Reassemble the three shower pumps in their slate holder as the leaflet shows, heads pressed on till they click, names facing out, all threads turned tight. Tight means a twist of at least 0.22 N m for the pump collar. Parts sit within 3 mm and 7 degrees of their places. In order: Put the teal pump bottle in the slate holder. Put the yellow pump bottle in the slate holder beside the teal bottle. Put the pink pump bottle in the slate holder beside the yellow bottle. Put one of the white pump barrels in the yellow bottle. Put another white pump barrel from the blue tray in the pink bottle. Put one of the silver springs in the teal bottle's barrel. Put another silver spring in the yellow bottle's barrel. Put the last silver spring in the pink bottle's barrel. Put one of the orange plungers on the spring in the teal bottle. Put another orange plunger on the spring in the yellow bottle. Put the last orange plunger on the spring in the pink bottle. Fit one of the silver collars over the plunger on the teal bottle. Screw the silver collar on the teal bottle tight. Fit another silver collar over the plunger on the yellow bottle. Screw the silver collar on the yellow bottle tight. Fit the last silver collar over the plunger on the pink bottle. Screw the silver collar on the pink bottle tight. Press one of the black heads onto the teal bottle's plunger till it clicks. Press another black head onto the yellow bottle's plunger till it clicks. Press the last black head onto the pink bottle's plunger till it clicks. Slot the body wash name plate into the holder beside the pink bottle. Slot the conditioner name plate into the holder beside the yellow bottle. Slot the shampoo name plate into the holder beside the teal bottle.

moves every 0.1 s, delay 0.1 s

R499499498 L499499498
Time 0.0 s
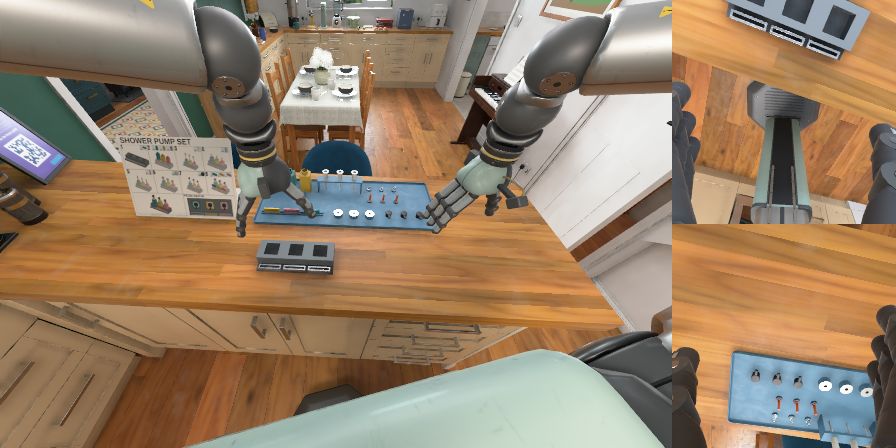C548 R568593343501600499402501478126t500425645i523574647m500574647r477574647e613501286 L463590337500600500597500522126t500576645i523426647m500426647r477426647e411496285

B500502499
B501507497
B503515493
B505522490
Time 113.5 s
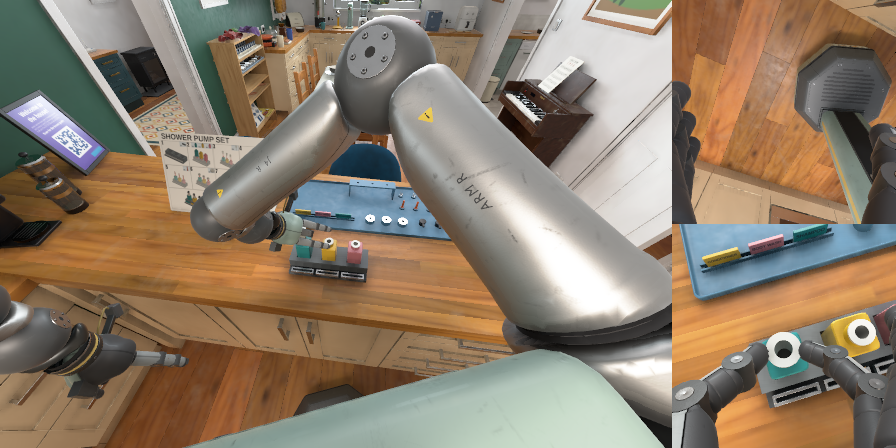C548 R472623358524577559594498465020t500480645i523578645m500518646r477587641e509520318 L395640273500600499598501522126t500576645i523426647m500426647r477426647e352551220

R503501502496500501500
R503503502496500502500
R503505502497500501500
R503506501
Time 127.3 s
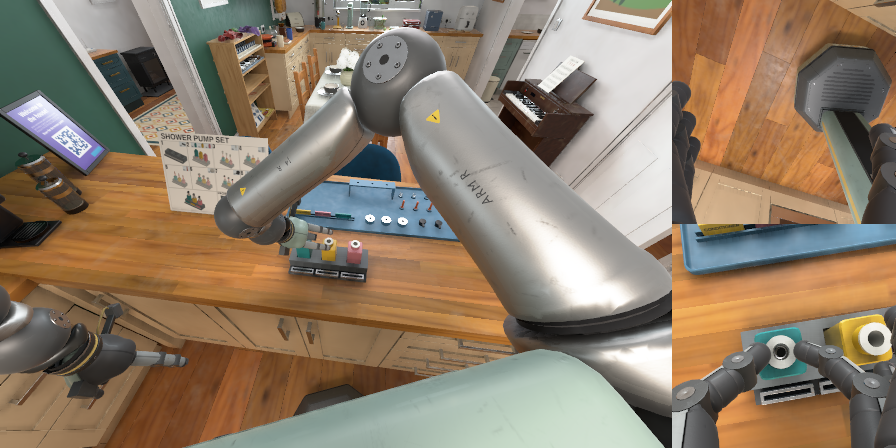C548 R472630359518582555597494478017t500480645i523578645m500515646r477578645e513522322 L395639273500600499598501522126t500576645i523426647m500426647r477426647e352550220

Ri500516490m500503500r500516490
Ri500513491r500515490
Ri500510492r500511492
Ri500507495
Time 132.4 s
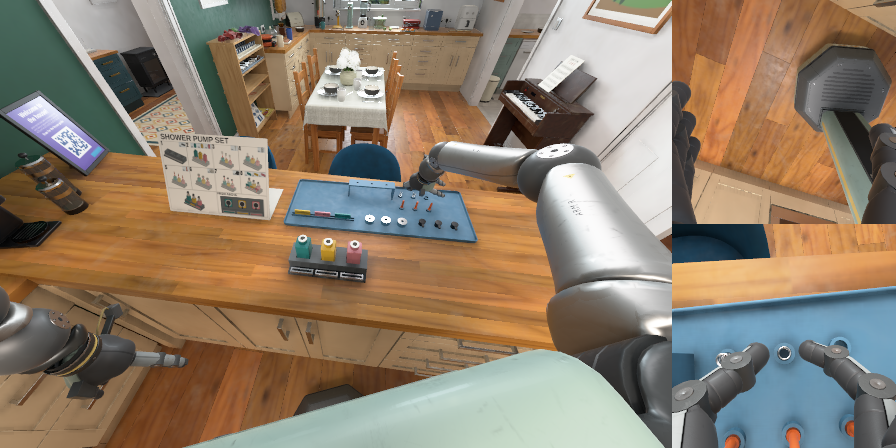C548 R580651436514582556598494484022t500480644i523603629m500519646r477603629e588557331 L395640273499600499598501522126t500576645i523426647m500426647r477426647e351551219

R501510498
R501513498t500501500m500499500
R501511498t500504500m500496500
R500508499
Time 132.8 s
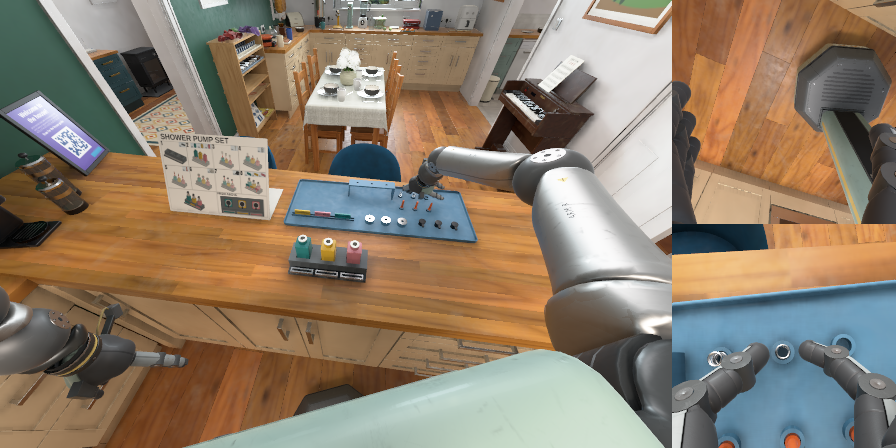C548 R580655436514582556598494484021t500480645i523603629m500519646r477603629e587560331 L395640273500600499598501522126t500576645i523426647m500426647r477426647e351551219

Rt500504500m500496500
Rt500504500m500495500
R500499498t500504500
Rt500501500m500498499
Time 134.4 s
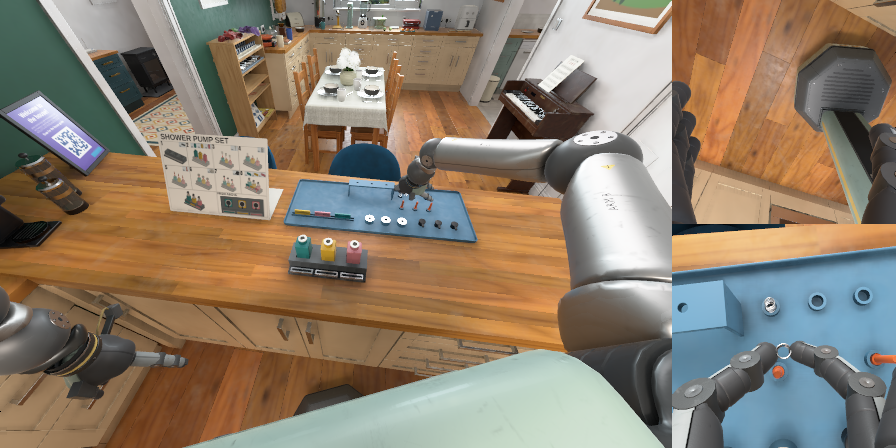C548 R564643422515581556598494482007t500486644i523587641m500511646r477590639e594550328 L395640273499600499598501522126t500576645i523426647m500426647r477426647e351551219

R457484461i500496502r500496502
R457484460500502500500r500498501e483488507
R457483460499502500500i500495502
R457484461499502500500r500498501
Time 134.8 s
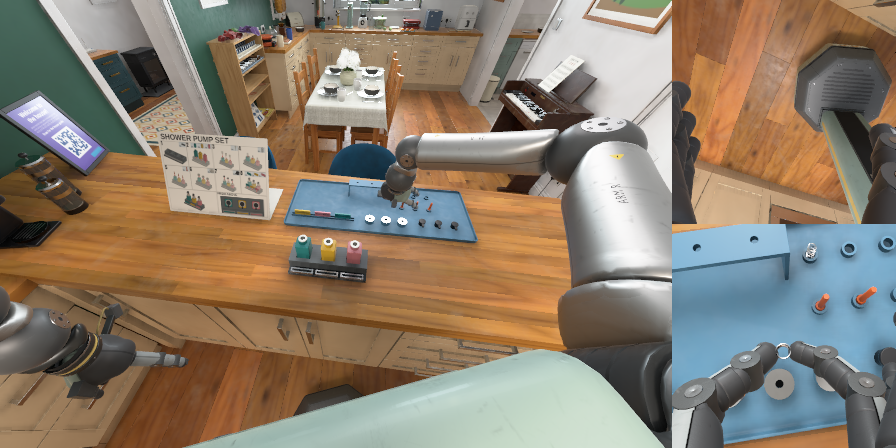C548 R546636405517581556598494479007t500487644i523582643m500511646r477584643e591545330 L395640273500600499598501522126t500576645i523426647m500426647r477426647e351551219

R457484461499502500500i500497501e466484511
R457485460499503500500e455470510
R457484460e446463507
R457484460499502500500e442459501
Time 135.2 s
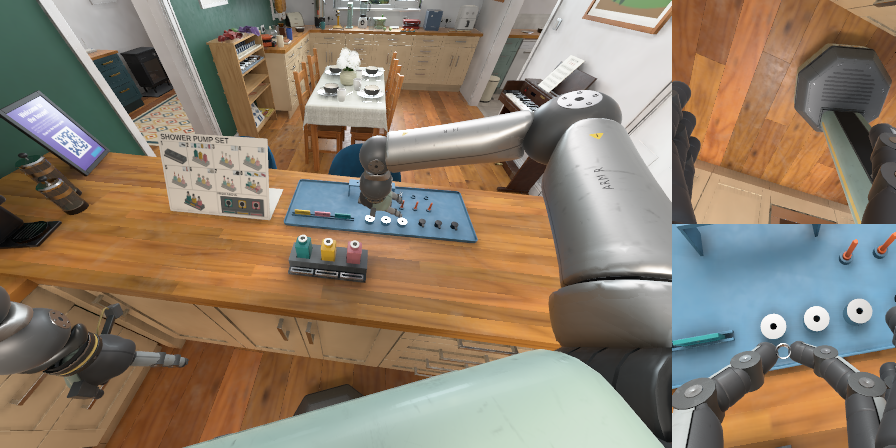C548 R527629389518582555597495476007t500487644i523579645m500511646r477582643e577537334 L395640273499600499598501522126t500576645i523426647m500426647r477426647e351551219

R458484460499502500500r500498501e439459495
R459484460499503500500e439463490
R459485460e440468485
R461487462499502500500e443472481
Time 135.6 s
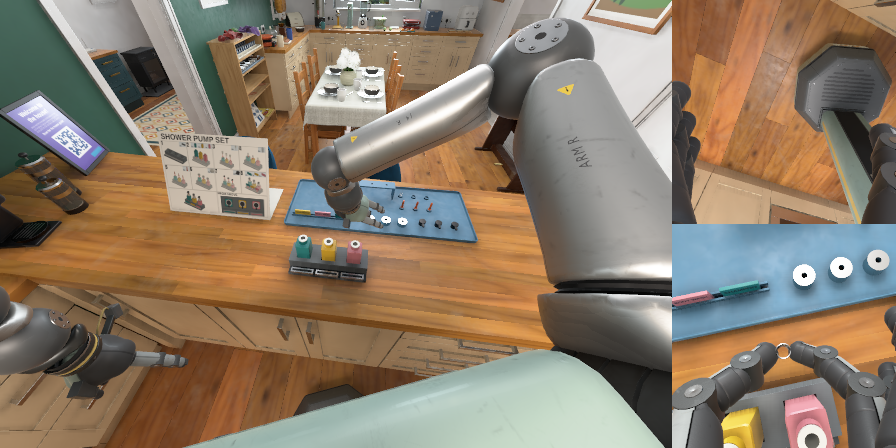C548 R509622372520581555596495473007t500487644i523578645m500511646r477581644e552519332 L395640273500600499598501522126t500576645i523426647m500426647r477426647e352551220

R465492466499502499500e451483483
R474505474e463501492
R484518483499501500500e475513500
R493520492
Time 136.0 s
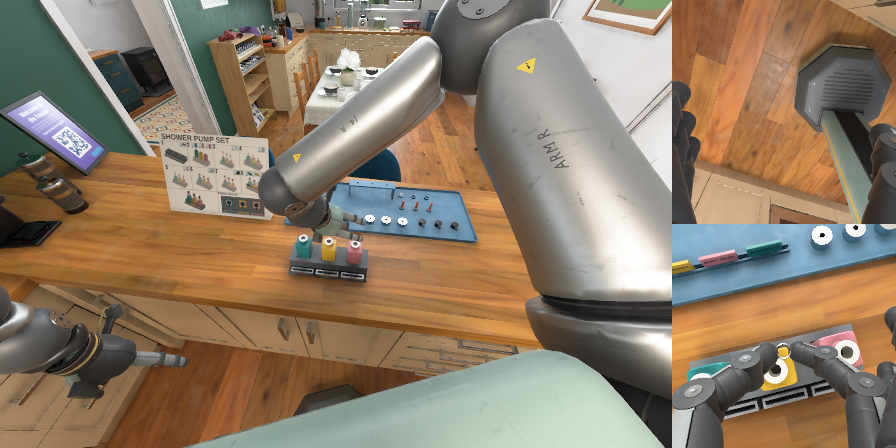C548 R494620359522581554595494470007t500487644i523578645m500511646r477581644e532512326 L395640273500600499598501522126t500576645i523426647m500426647r477426647e352551220

R499515497
R501507499
hold
hold
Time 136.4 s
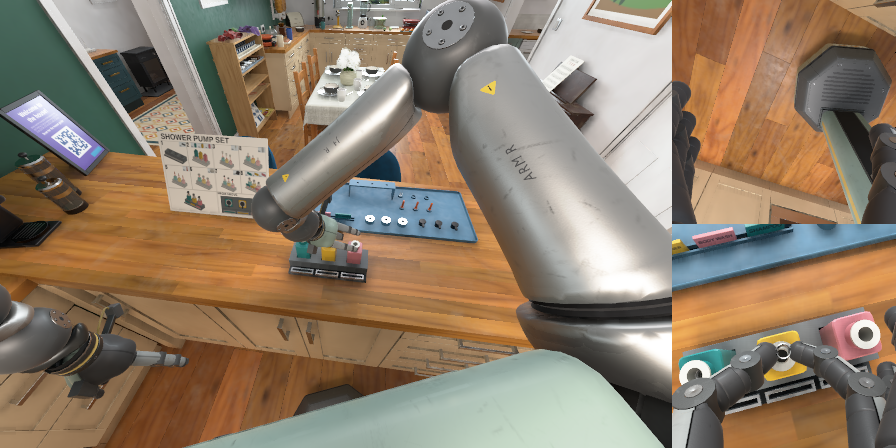C548 R492627356522582553595494470007t500487644i523578645m500511646r477581644e527517326 L395640273500600499598501522126t500576645i523426647m500426647r477426647e352550220

hold
hold
hold
R503500500
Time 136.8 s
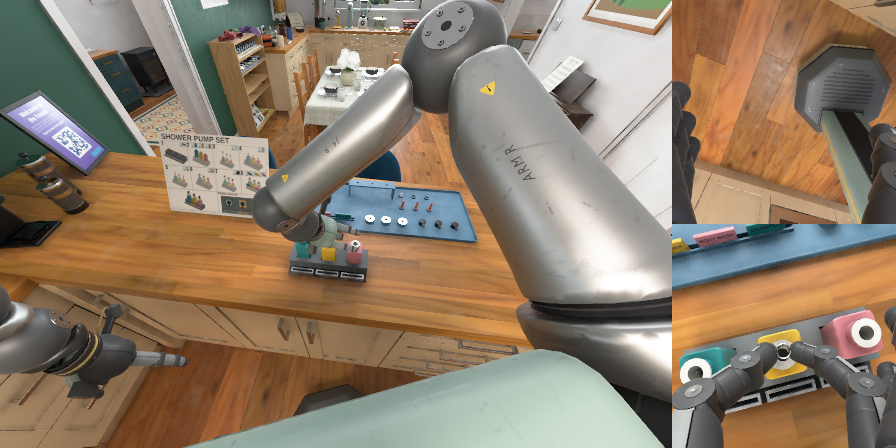C548 R492626356522582553595494470007t500487644i523578645m500511646r477581644e527517326 L395640273500600499598501522126t500576645i523426647m500426647r477426647e352551220

R503500500
hold
R502499499
hold
hold
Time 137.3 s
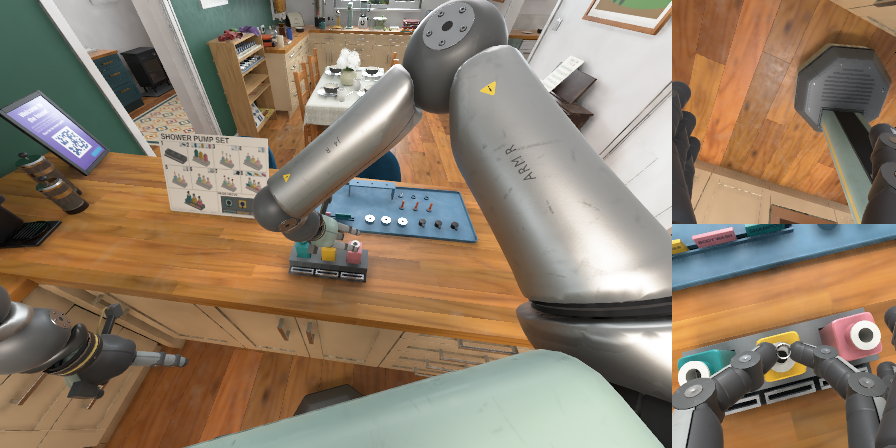C548 R492627357522582553595494470007t500487644i523578645m500511646r477581644e528517326 L395640273500600499598501522126t500576645i523426647m500426647r477426647e352551220

R500502497
R499506496
R499508496
R500508498
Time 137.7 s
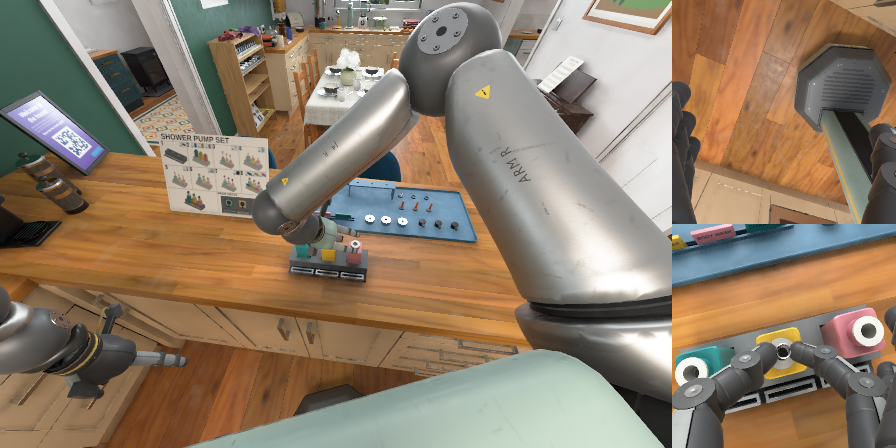C548 R492629356522582553595494470007t500487644i523578645m500511646r477581644e526519327 L395640273500600499598501522126t500576645i523426647m500426647r477426647e352551220

R501505499
hold
hold
hold
hold
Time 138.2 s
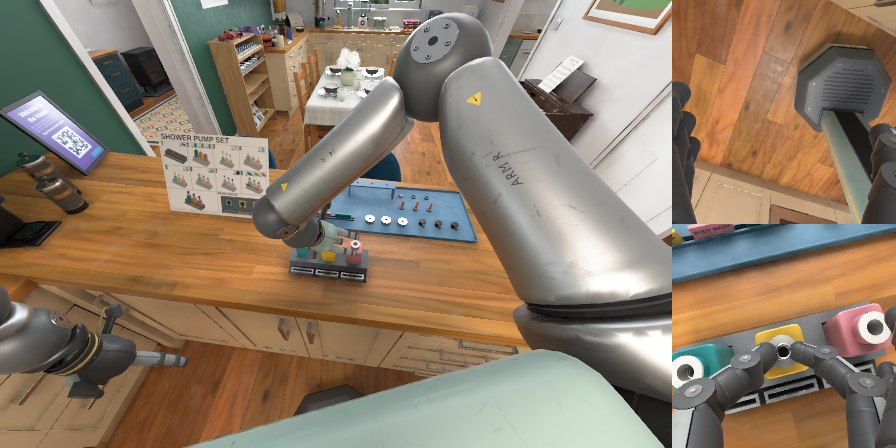C548 R492630356522582553595494470007t500487644i523578645m500511646r477581644e525520327 L395640273500600499598501522126t500576645i523426647m500426647r477426647e352550220

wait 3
Rt500504499m500495498
R501499498t500501500m500499500
Rt500499500m500501500
hold
Rt500499500m500500499
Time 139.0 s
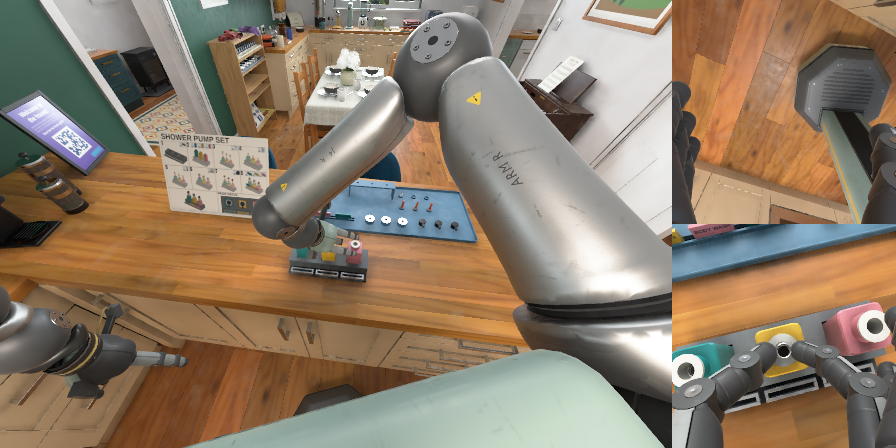C548 R491630355522582553595494470010t500485645i523578645m500513646r477581644e525520327 L395640273500600499598501522126t500576645i523426647m500426647r477426647e352551220

Rt500498500m500501500
Rt500495500m500504500
hold
Rt500497500i500509495m500504500r500508495
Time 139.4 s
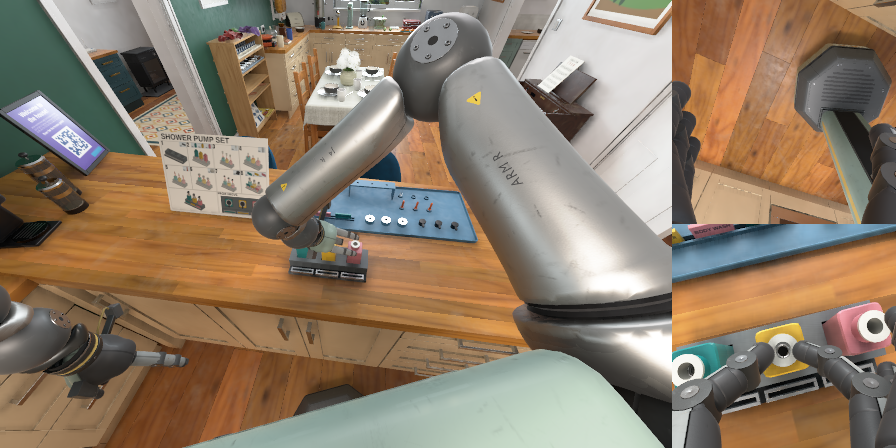C548 R491630355522582553595494470015t500483645i523578645m500515646r477581644e525520327 L395640273500600499598501522126t500576645i523426647m500426647r477426647e352551220

Rt500498500i500514492r500513492
Ri500514492m500502500r500516489
Ri500512492r500513491
Ri500509493r500510493
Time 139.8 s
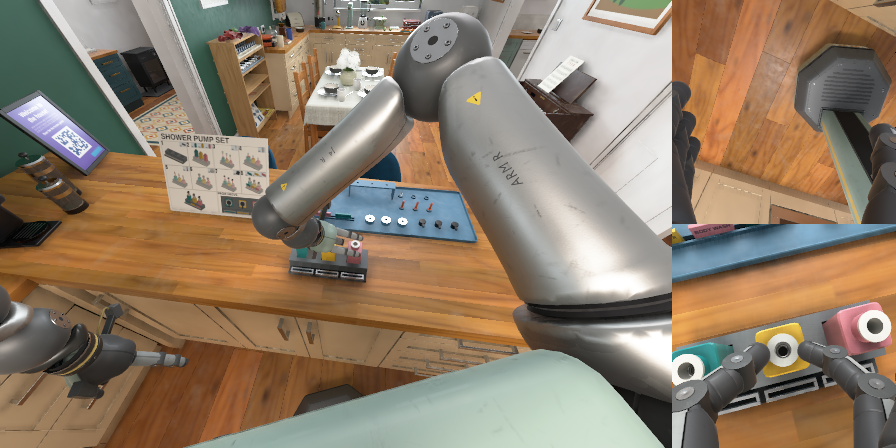C548 R491630355522582553595494470020t500480645i523592637m500518646r477594636e525520327 L395640273500600499598501522126t500576645i523426647m500426647r477426647e352551220

Ri500508494r500506495
hold
R502496499i500503498r500502498
R502491499i500502498
